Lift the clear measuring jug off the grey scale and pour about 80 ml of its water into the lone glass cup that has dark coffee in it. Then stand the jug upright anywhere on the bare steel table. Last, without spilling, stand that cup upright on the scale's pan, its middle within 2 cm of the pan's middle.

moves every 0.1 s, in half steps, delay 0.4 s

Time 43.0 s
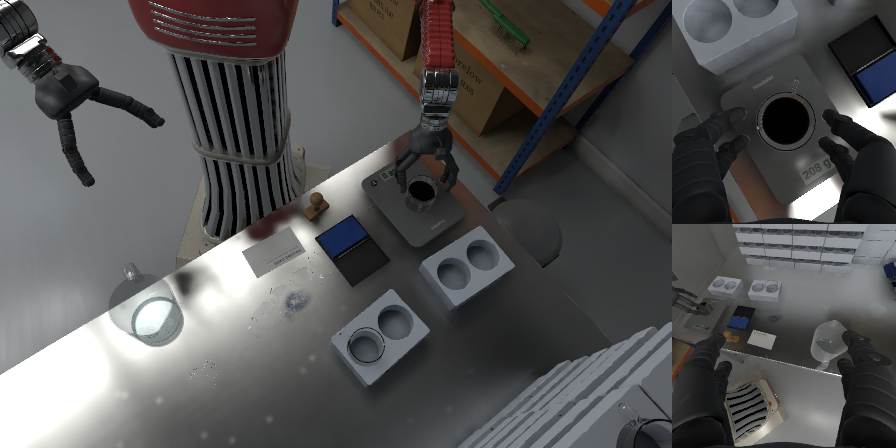C563 R421680380560566455437505423126t518426647i518574647m482574647r482426647e326686439 L565747411502589455400500495084t518550646i518450646m482450647r482551647e559693520

L509476501492500500500
L504490501496500499500
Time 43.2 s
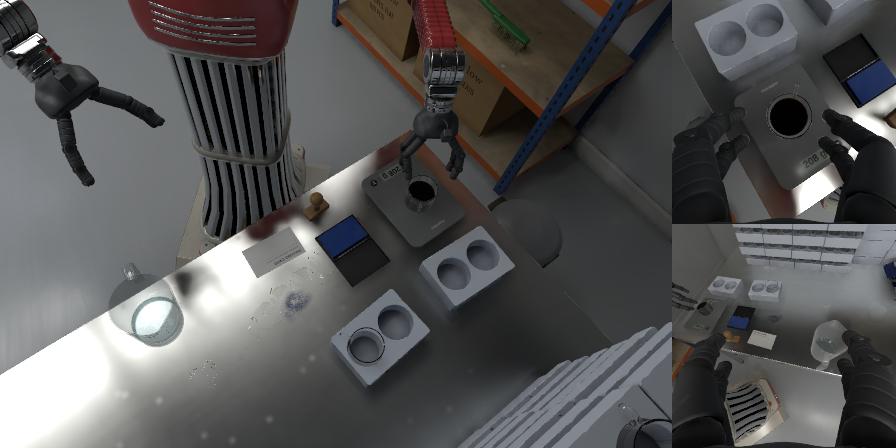C563 R421679380560566455437505423126t518426647i518574647m482574647r482426647e326685439 L566737413502586449400500495084t518550646i518450646m482450647r482551647e551696523

hold
hold
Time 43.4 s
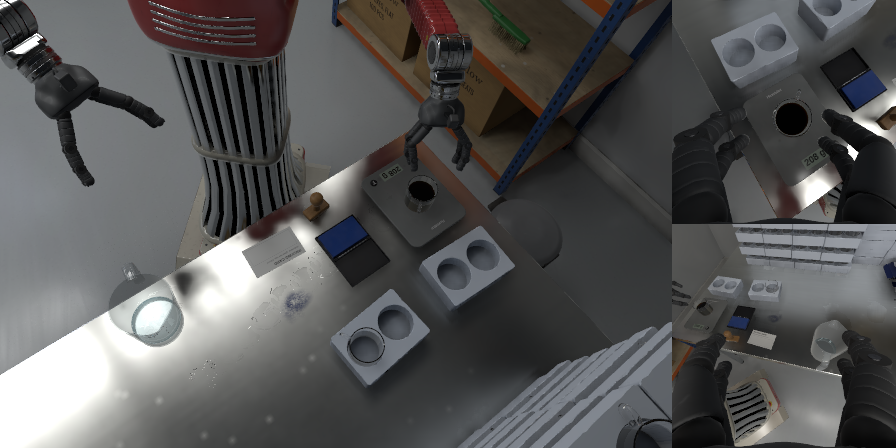C563 R421680380560566455437505423126t518426647i518574647m482574647r482426647e326686439 L568732414502584445400500495084t518550646i518450646m482450647r482551647e547699524

L500498500
hold
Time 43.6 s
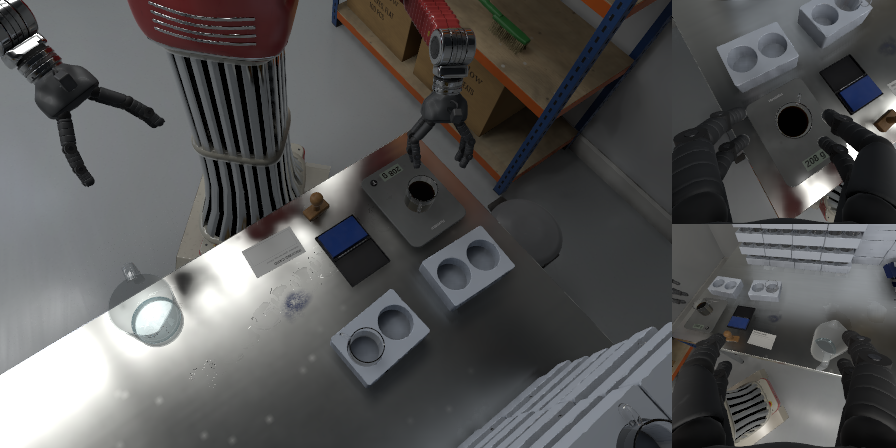C563 R421679380560566455437505423126t518426647i518574647m482574647r482426647e326685439 L569731414503583444400500495084t518550646i518450646m482450647r482551647e546699525

L500498500
hold
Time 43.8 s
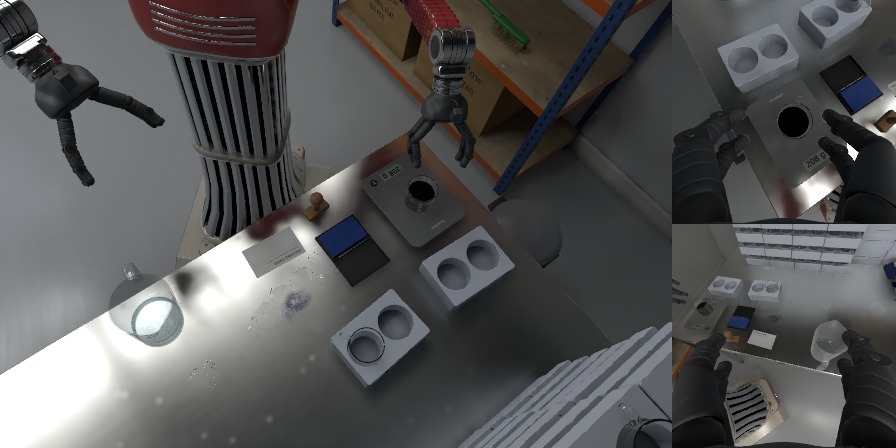C563 R421679380560566455437505423126t518426647i518574647m482574647r482426647e326685439 L569731414503582443400500495084t518550646i518450646m482450647r482551647e546699525

hold
hold
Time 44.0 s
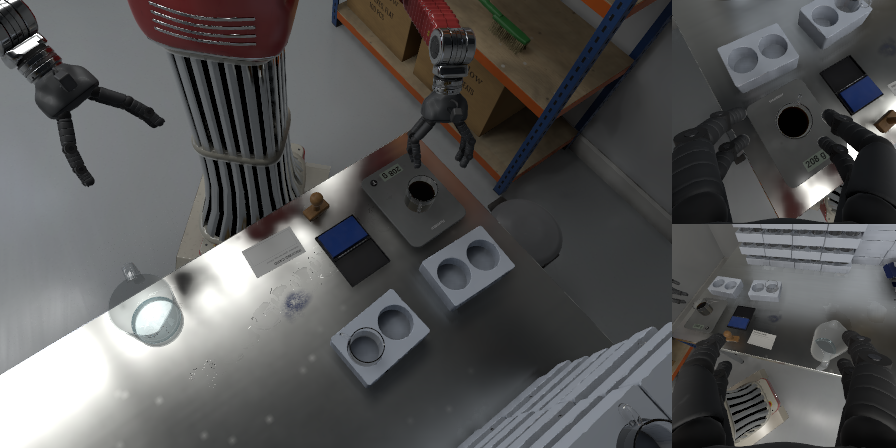C563 R421679380560566455437505423126t518426647i518574647m482574647r482426647e326685439 L569731414503582443400500495084t518550646i518450646m482450647r482551647e546699525

L500498500
hold
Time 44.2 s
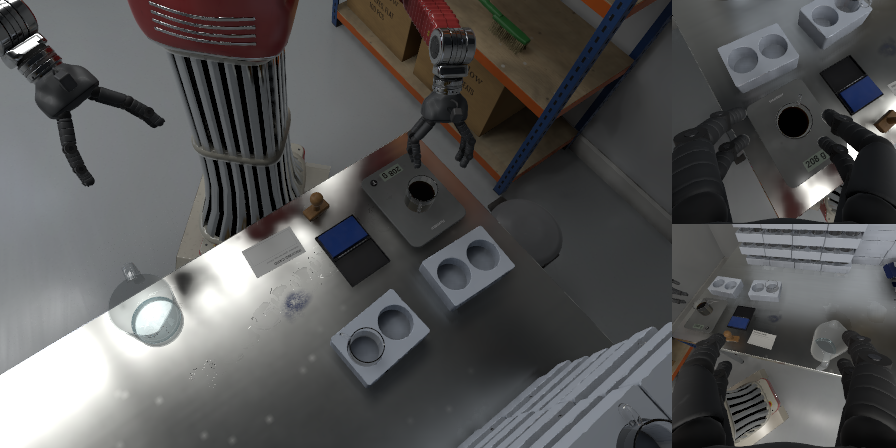C563 R421679380560566455437505423126t518426647i518574647m482574647r482426647e326685439 L569731414503582443400500495084t518550646i518450646m482450647r482551647e546699525

hold
hold
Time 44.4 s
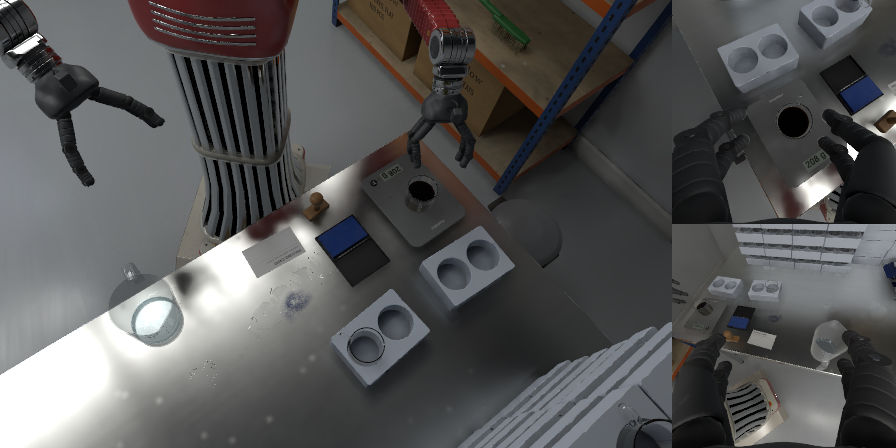C563 R421679380560566455437505423126t518426647i518574647m482574647r482426647e326685439 L569731414503582443400500495084t518550646i518450646m482450647r482551647e546699525

hold
hold
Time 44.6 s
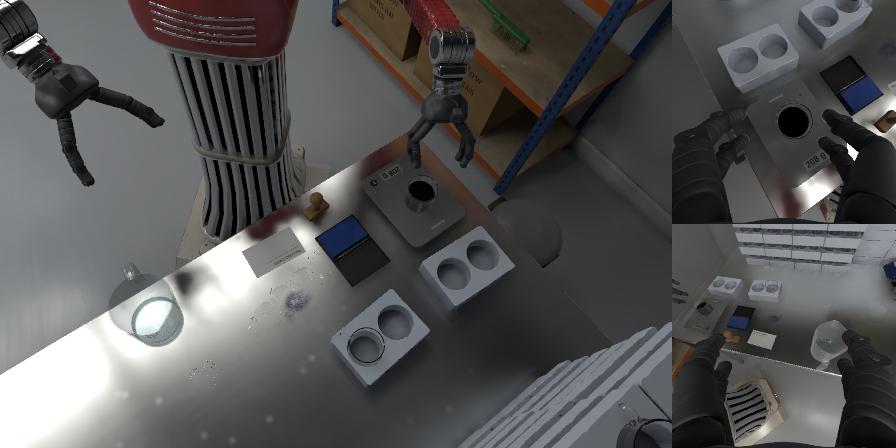C563 R421679380560566455437505423126t518426647i518574647m482574647r482426647e326685439 L569731414503582443400500495084t518550646i518450646m482450647r482551647e546699525

hold
hold
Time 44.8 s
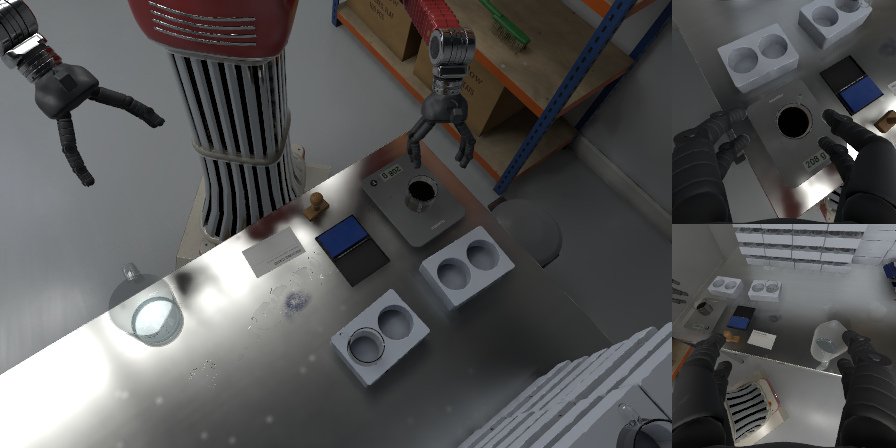C563 R421679380560566455437505423126t518426647i518574647m482574647r482426647e326685439 L569731414503582443400500495084t518550646i518450646m482450647r482551647e546699525

hold
hold
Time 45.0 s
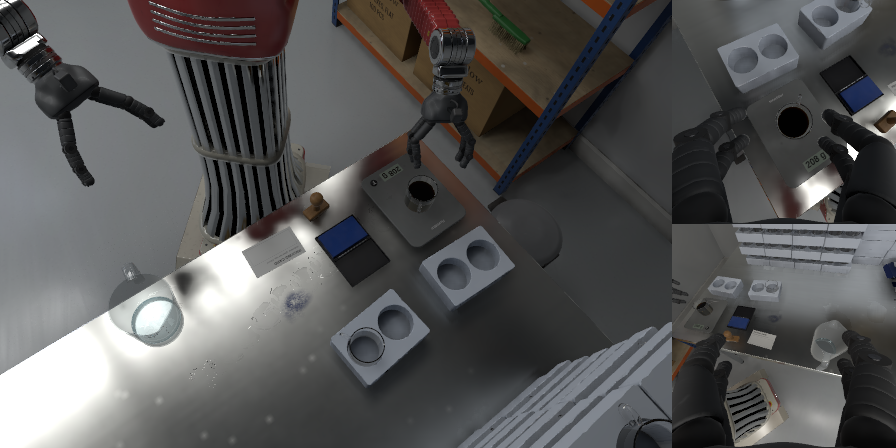C563 R421679380560566455437505423126t518426647i518574647m482574647r482426647e326685439 L569731414503582443400500495084t518550646i518450646m482450647r482551647e546699525

hold
hold
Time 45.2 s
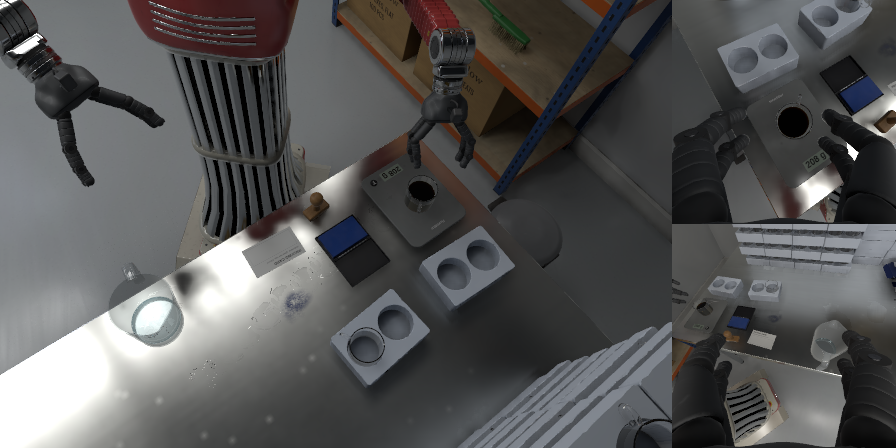C563 R421679380560566455437505423126t518426647i518574647m482574647r482426647e326685439 L569731414503582443400500495084t518550646i518450646m482450647r482551647e546699525

hold
hold
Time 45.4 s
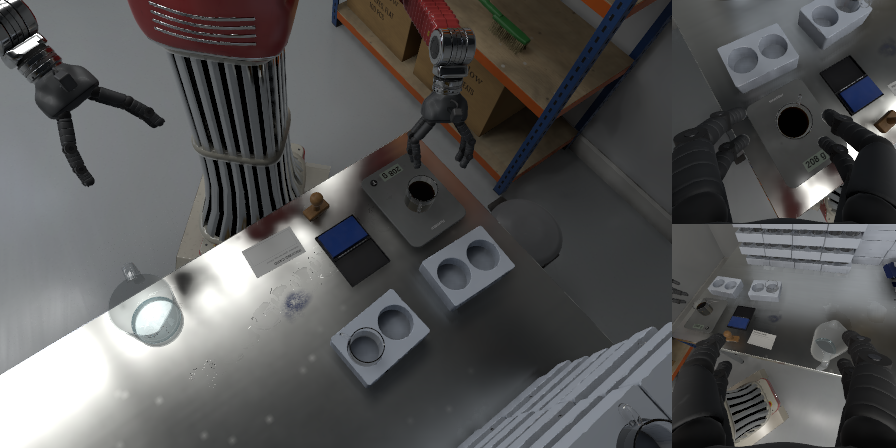C563 R421679380560566455437505423126t518426647i518574647m482574647r482426647e326685439 L569731414503582443400500495084t518550646i518450646m482450647r482551647e546699525

done
